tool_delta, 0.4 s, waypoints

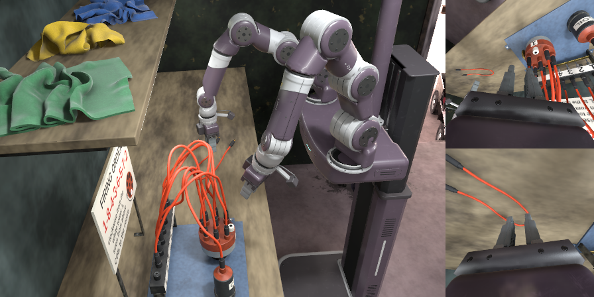R -98 886 1240, 1 100 0, 35 0 -94, 24. L 30 758 838, -31 92 24, -63 -1 -78, 24. Base. Camera 1831, -3 58 81, 100 6 0

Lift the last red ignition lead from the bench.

R444524581500499520500 L500500500 B500500500
